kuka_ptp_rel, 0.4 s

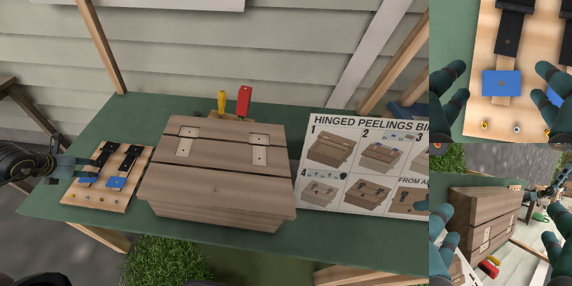R joints 113 111 -93 122 148 -96 -79, 273 -290 320, -8 82 -57, -20 54 82, 99, tips 19 -58 131, 19 58 131, -19 58 131, -19 -58 131. L joints 100 109 -121 118 -117 46 -64, 405 487 60, 48 7 -87, 12 -99 -2, 73, tips 19 45 131, 19 -45 131, -19 -45 131, -19 44 131. Torso joints 676. Base. Head 8 49. Camera 128 11 581, 65 9 -76, 14 -99 0

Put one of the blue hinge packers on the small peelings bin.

R: GRIP(99.8)
L: PTP_REL {A1 -1.74, A2 -2.45, A3 -3.04, A4 -2.44, A5 -1.82, A6 -4.90, A7 2.89}
L: GRIP(73.4)
